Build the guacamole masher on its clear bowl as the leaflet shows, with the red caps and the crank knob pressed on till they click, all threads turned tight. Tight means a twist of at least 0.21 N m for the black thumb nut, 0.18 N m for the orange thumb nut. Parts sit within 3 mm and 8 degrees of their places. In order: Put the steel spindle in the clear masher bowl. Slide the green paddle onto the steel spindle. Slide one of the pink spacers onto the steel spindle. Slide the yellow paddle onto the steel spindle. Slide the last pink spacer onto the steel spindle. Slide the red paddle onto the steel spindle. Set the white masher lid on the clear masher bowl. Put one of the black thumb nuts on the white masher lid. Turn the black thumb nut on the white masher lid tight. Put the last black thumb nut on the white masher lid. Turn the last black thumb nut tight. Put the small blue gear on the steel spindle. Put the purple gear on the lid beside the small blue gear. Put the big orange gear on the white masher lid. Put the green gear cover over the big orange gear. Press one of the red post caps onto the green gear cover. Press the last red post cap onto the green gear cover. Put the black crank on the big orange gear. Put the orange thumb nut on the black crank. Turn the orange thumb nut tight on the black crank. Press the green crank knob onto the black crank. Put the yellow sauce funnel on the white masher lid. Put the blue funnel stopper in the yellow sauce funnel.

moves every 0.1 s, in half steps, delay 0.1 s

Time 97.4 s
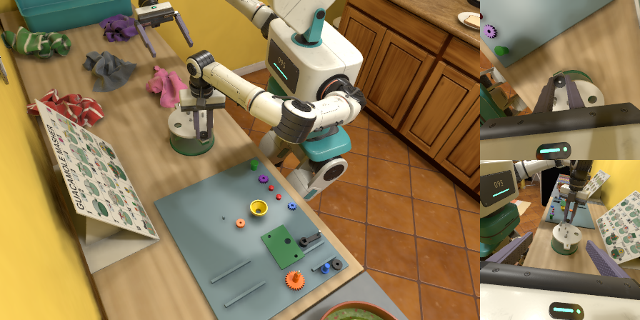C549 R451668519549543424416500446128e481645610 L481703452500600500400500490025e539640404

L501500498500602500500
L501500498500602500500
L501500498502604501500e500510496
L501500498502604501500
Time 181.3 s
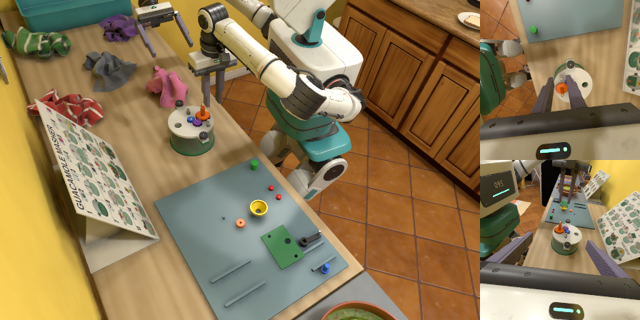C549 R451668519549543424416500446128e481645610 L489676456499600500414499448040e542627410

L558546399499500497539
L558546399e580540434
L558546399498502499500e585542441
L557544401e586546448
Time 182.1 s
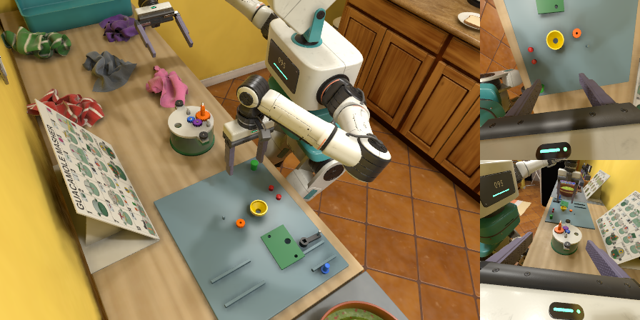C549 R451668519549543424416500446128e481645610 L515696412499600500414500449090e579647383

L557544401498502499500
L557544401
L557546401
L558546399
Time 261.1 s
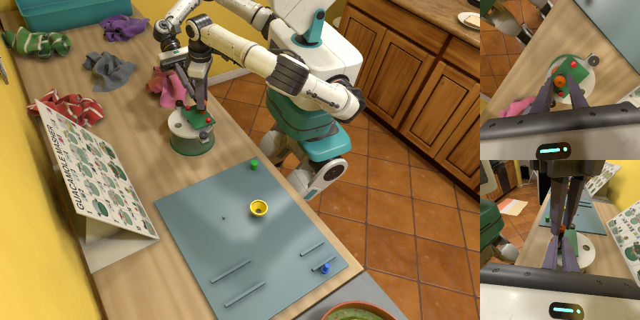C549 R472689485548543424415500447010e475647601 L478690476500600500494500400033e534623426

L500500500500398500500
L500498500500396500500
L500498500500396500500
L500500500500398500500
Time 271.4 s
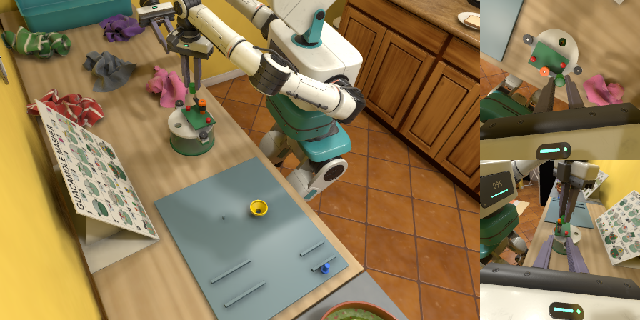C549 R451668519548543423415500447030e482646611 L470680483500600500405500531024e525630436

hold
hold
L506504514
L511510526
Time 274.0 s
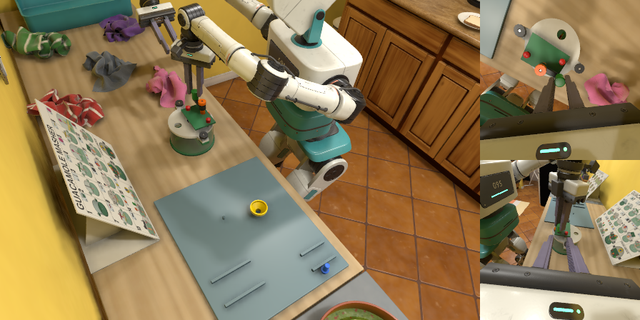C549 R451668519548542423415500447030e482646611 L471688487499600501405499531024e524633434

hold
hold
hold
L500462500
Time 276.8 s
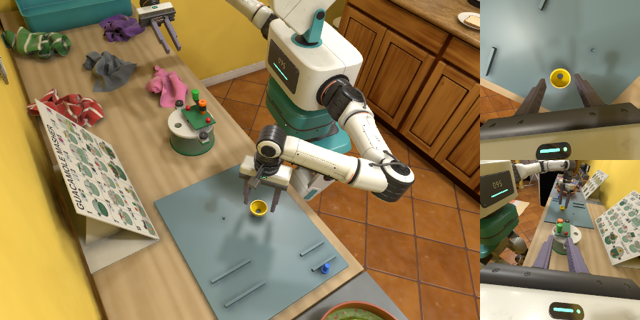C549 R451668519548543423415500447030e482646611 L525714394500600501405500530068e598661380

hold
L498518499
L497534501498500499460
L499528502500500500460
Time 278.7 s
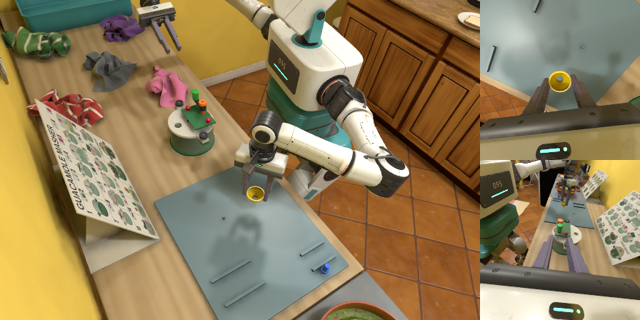C549 R451668519548543423415500447030e482646611 L520705400500600500405500532050e593657380

L419466584500510500500
L417476588500510500500
L416478587502510501500e400466535
L416478587501508503500e404464544
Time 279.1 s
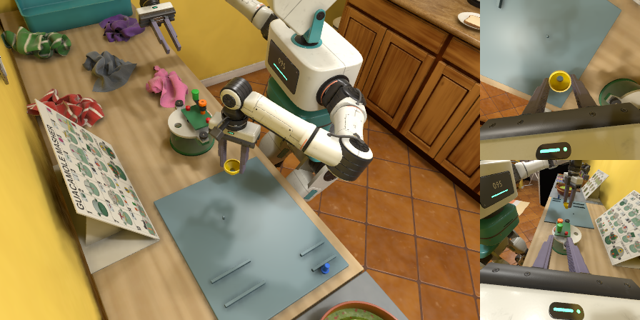C549 R451668519548543423415500447030e482646611 L502698418501600499408501539050e570648384

L416478587501508503500e406468554
L416478587501510503500e408474562
L416476587501510503500e411478570
L417476585501510503500e415480579
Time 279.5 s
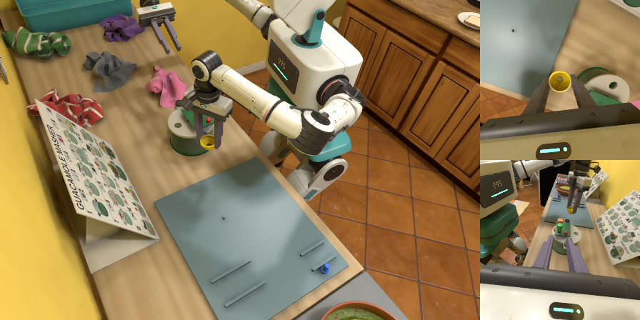C549 R451668519548543423415500447030e482646611 L484693438501600500411501546050e548641397

L417478585499510502500
L416484587499510502500
L418494583501510503500
L439516560501508503500
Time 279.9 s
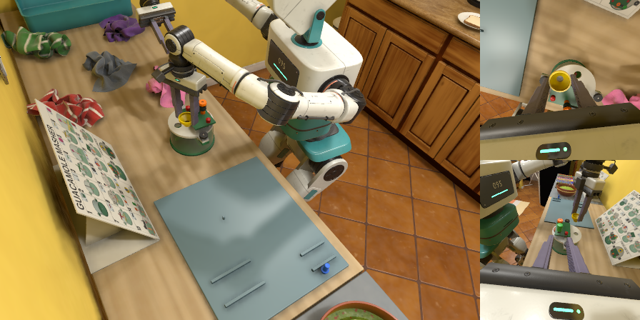C549 R451668519548543423415500447030e482646611 L466688457501600500415501552050e530638417

L462534537
L481528515
hold
hold
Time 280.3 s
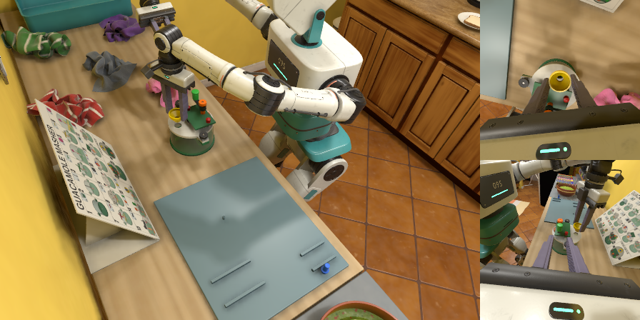C549 R451668519548543423415500447030e482646611 L458694465500600500416500554050e522641428

hold
L501516498500502500500
L501532498
L500536500
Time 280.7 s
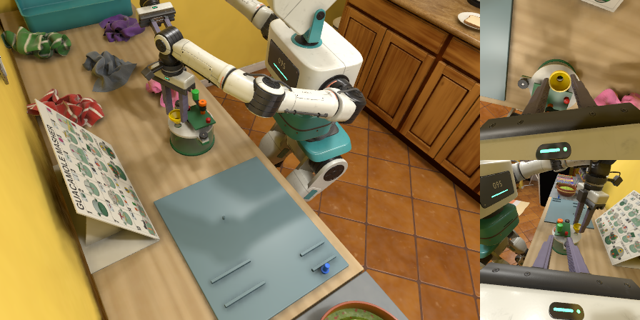C549 R451668519548543423415500447030e482646611 L458696464500600500417500555050e522641427

L500530500
L500516500
L500506500
hold
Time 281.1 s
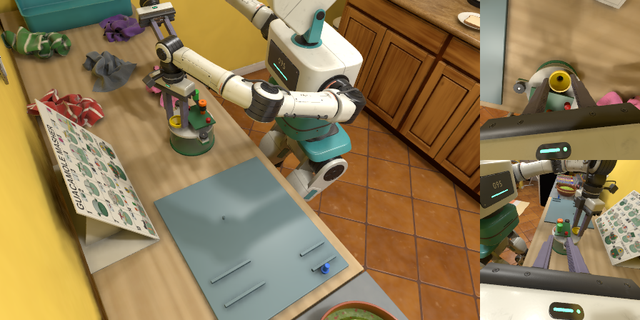C549 R451668519548543423415500447030e482646611 L458701464500600500417500555050e522644426

L500500500
L500500500501500498514
hold
L500500500500500500500
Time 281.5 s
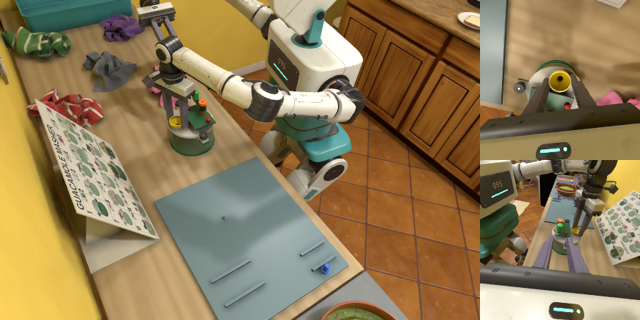C549 R451668519548543423415500447030e482646611 L458701464500600500416500555050e522645426

hold
hold
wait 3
L501460498
L509426491
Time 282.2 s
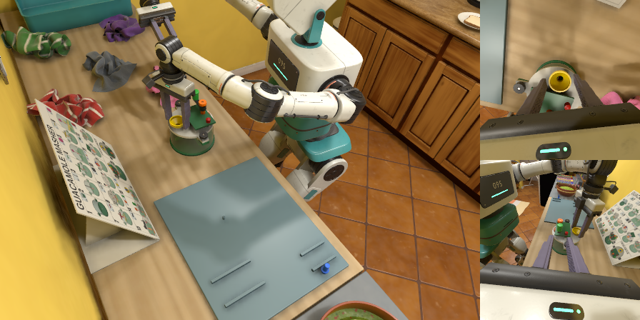C549 R451668519548543423415500447030e482646611 L458701464500600500416500555064e522645426

L538432463
L566460431500500500464
L583488412e573488401
L588508411
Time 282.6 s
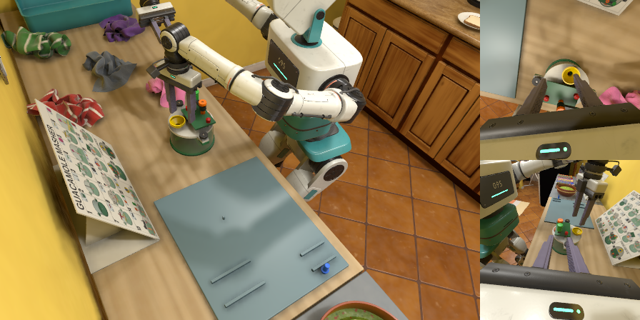C549 R451668519548542423415500447030e482646611 L466688456500600500417500555064e529639418

L588518411
L588520411
L589522409
L589522409
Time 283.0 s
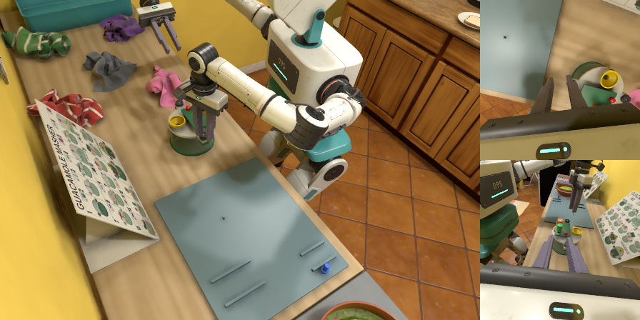C549 R451668519548542423415500447030e482646611 L485691436499600500416499555028e547641397

L589522409e599528446
L588522411e602526457
L588520411
L588518411
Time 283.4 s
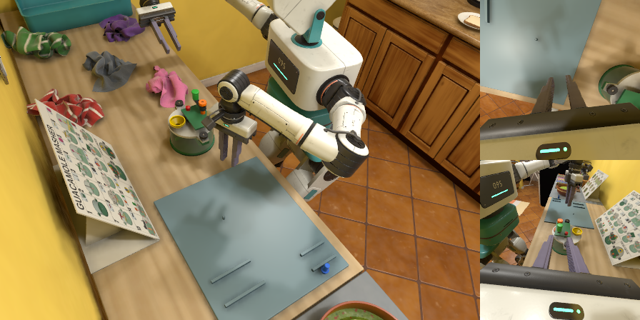C549 R451668519548542423415500447030e482646611 L504695416499600501416499555028e570648384

L588520411
L586520410
L586518410
L586518410
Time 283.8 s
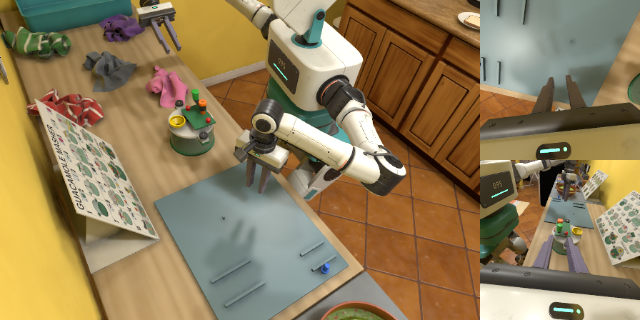C549 R451668519548542423415500447030e482646611 L523700396499600501417499555028e593657380

L585520412
L585520412
L586518410498498499500
L588518411
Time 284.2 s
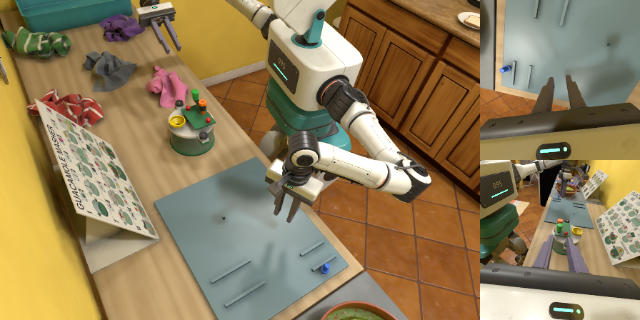C549 R451668519548542423415500447030e482646611 L542704376500600501417499555028e612665383

L586520410
L583522412e539522521
L567526429e527520517
L548526448
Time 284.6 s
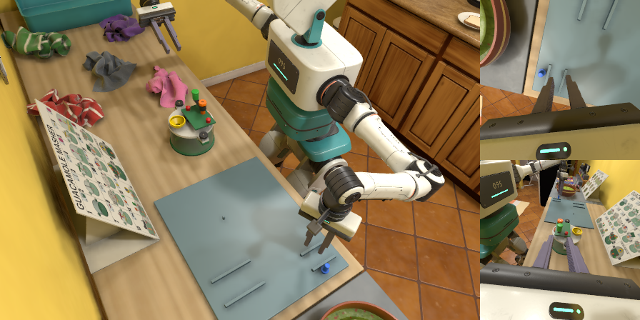C549 R451668519548543423415500447030e482646611 L562708357499600501416499554028e624671387

L524516472
L507506490
hold
hold
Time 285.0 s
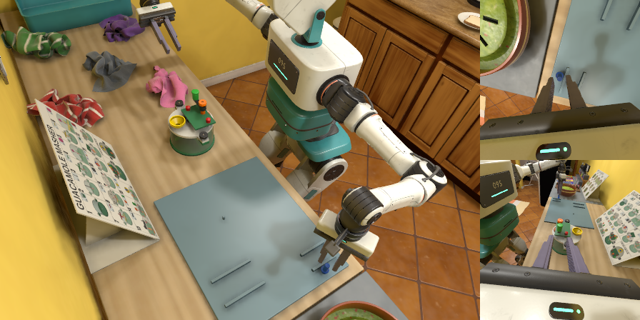C549 R451668519548543423415500447030e482646611 L568712350500600501416500554028e626672389

L500514500
L500526500
L500520500
L499506502
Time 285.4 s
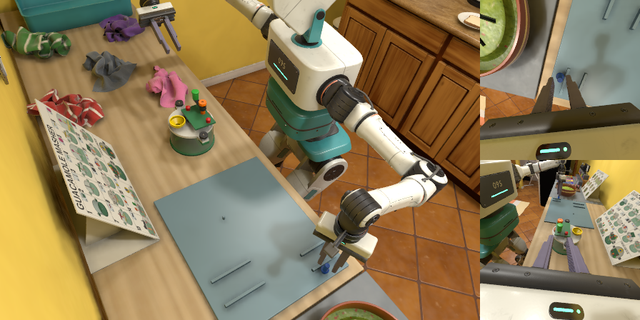C549 R451668519548543423415500447030e482646611 L568715349500600500416500554028e627673389

L499500502
L500500500500500500472
hold
hold
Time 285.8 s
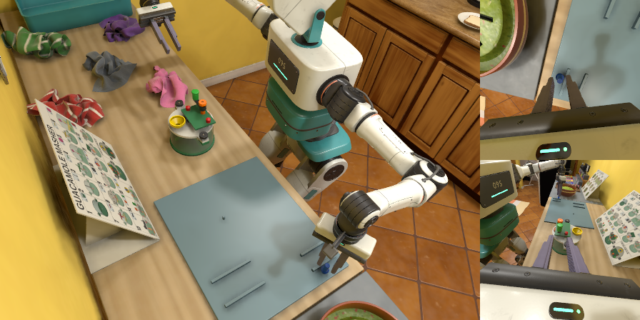C549 R451668519548543423415500447030e482646611 L568716350500600500416500554028e627673389

hold
hold
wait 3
L500476500
L500454500
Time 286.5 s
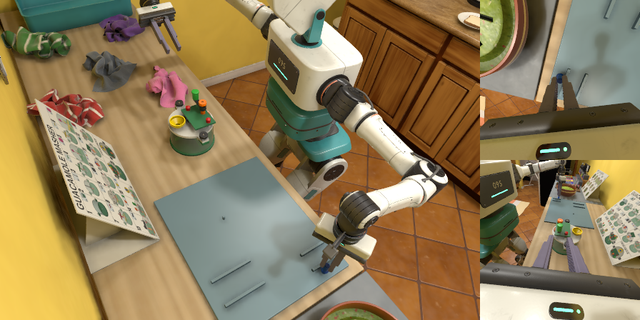C549 R451668519548543423415500447030e482646611 L568716350500600500416500554012e627673389

L500446500
L482454517e483482489
Re501496498 L446468551e477476488
L420482573e465478484
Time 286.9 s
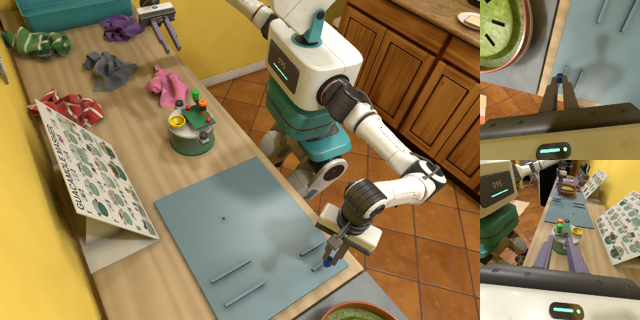C549 R451668519548543423415500447030e482646611 L567705351500600500416500554012e624670387

L407492582
L402494582
L402496582
L403490580
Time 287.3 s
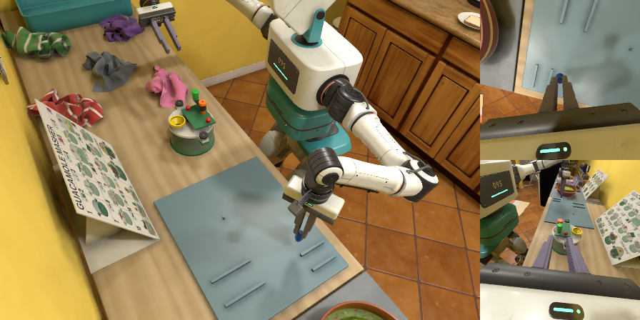C549 R451668519548543423415500447030e482645611 L548703368501600499416501554012e614666383

L403482580
L405476581
L410470581
L411466582e407456505
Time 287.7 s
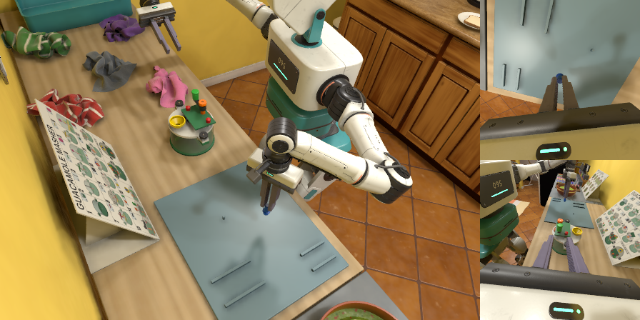C549 R451668519548543423415500447030e482645611 L526699386501600500416501554012e594662379

L415462584e415434516
L420458587e424416528
L422456588e422424536
L424456589e420434544
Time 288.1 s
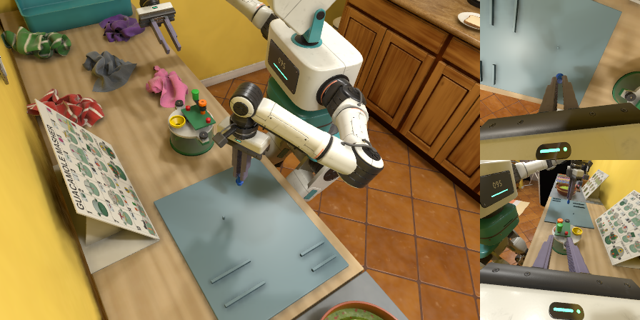C549 R451668519548543423415500447030e482645611 L508691405501600500416501554012e574649383

L426458592e420440553
L427460595e419450559
L427462595e418462565
L425468594e417470571
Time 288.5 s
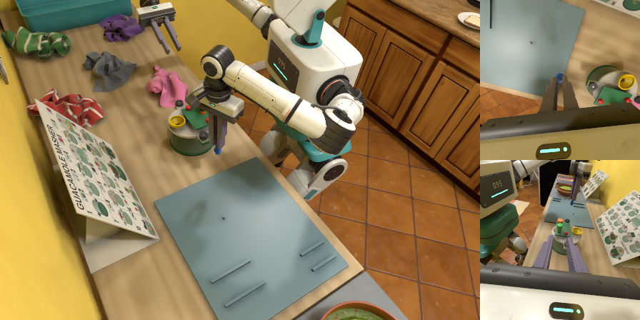C549 R451668519548543423415500447030e482645611 L491681426501600500416501554012e556635395

L423476595e419476580
L418482595
L416486594
L420504587
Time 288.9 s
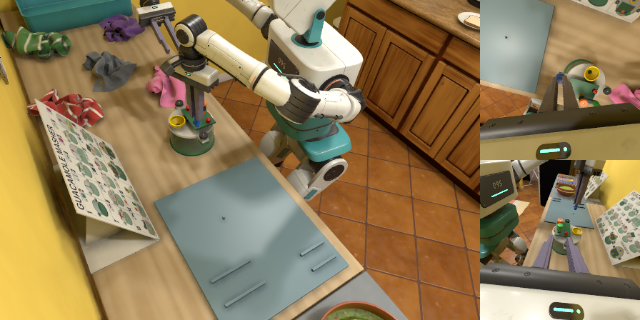C549 R451668519548543423415500447030e482645611 L474675447501600500416501554012e537630413

L426532576
L445554552
L473568522
L494558503
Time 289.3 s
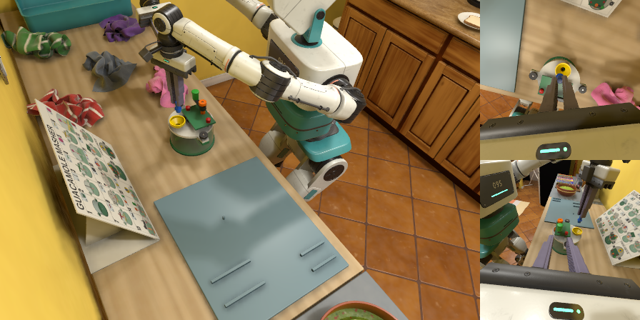C549 R451668519548543423415500447030e482645611 L459681464501600500416501554012e524633433

L501528498
hold
hold
hold
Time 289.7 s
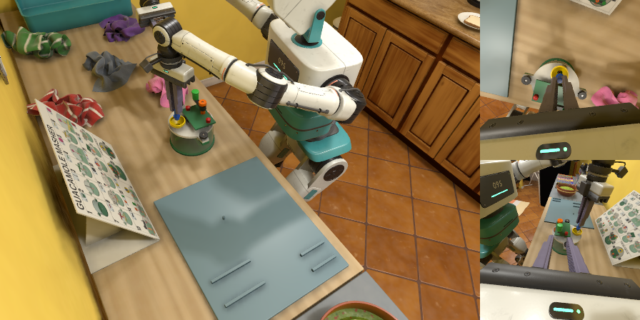C549 R451668519548543423415500447030e482645611 L458689465500600500416500554012e523637430

L499514497500502500500
L499528497
L500530500
L500526500
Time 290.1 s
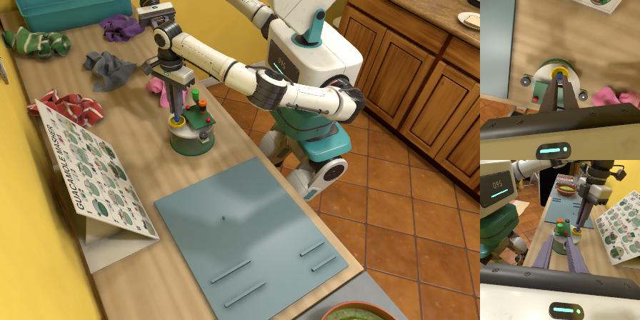C549 R451668519548543423415500447030e482645611 L458692464500600500416500555012e523638429

L500526500
L500526500
L500526500
L500530500
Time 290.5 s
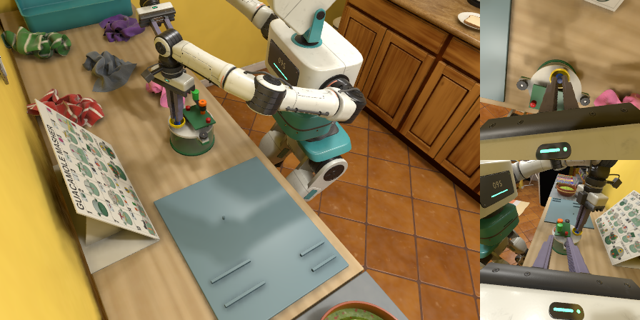C549 R451668519548543423415500447030e482645611 L458697464500600500416500555012e523640427

L500526500
hold
hold
L501512498e498498504
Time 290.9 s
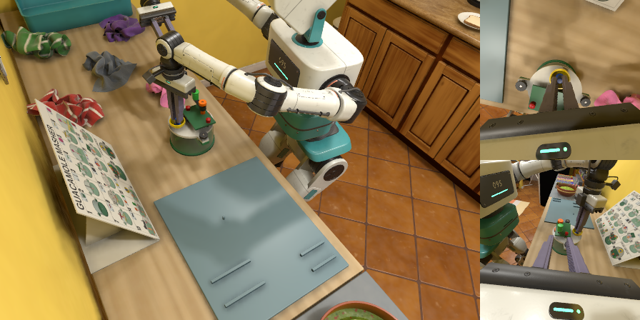C549 R452668519548543423415500447030e482645611 L458698464499600500416499555012e523641427

L501504498499500497510
L500502500
hold
hold
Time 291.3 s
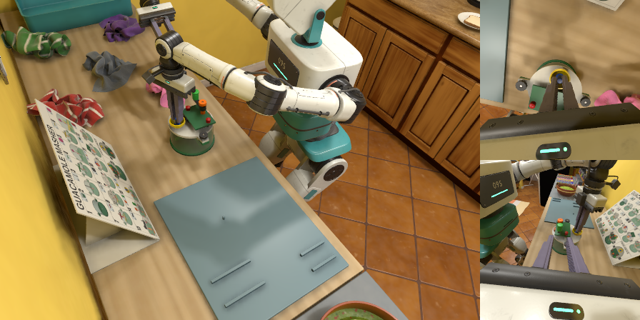C549 R451668519548543423415500447030e482645611 L458698464500600500416500555012e523640427

L501500498
hold
L500498500
hold
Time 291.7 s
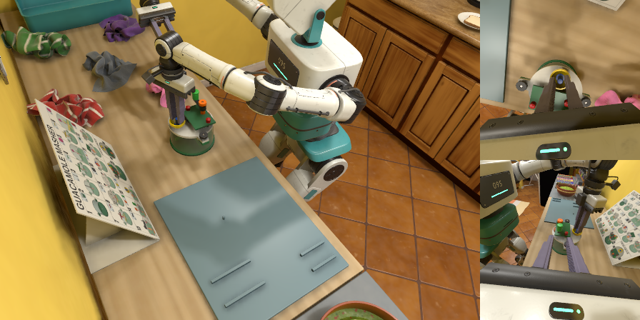C549 R451668519548543423415500447030e482645611 L458698464500600500416500555022e523640427

hold
L500472500
L500440500500500500540
L500414500500500500540
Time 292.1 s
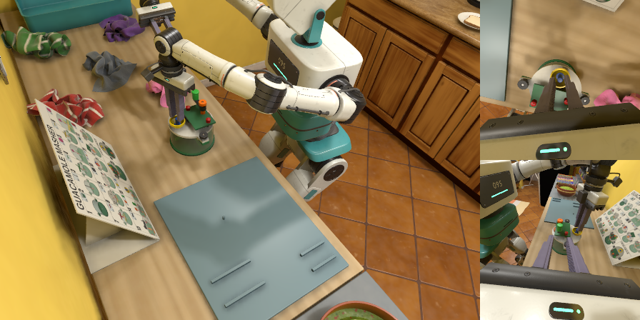C549 R451668519548543423415500447030e482645611 L458693464500600500416500555022e523639428

L502404505500500500540
L512408520500500500540
L523420537500500500538
L528442542
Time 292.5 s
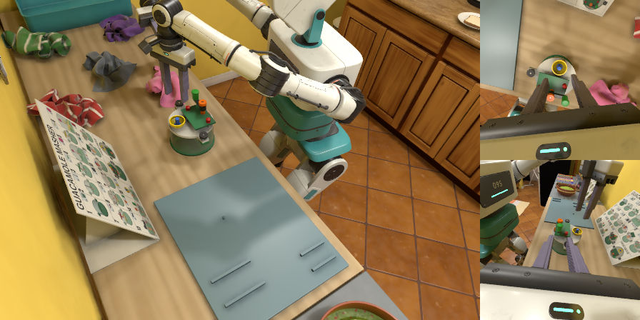C549 R451668519548543423415500447030e482645611 L460673467500600500416500555061e524631436

L525466538
L514486521
hold
hold
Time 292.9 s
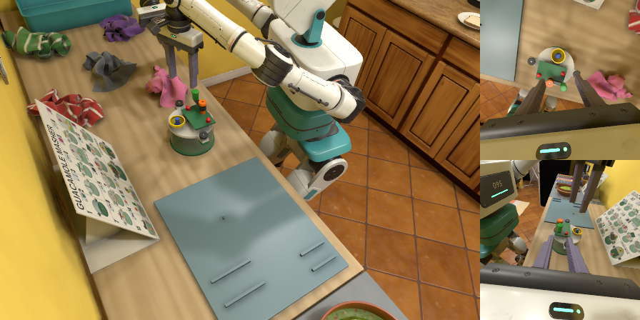C549 R451668519548543423415500447030e482645611 L464667474500600500416500555070e526626440

hold
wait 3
L502500501
hold
L500500500
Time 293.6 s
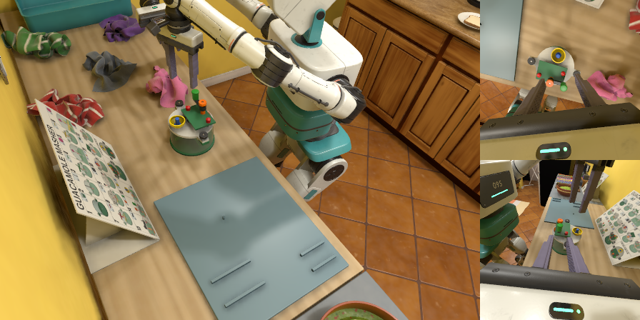C549 R451668519548543423415500447030e482645611 L465667474500600500416500555070e526627440

hold
hold
hold
hold
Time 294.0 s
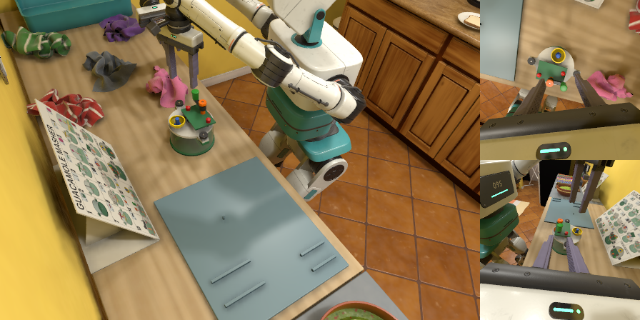C549 R451668519548543423415500447030e482645611 L464667474500600500416500555070e526627440

hold
hold
hold
hold
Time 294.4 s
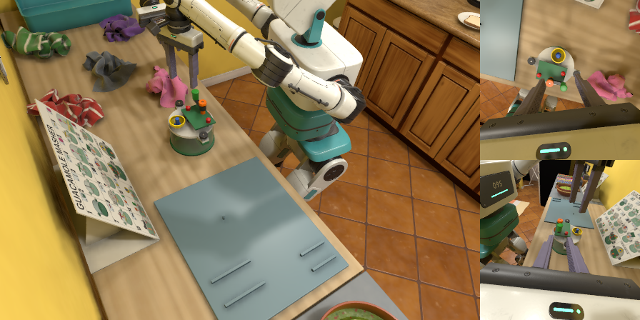C549 R451668519548543423415500447030e482645611 L464667474500600500416500555070e526627440

done
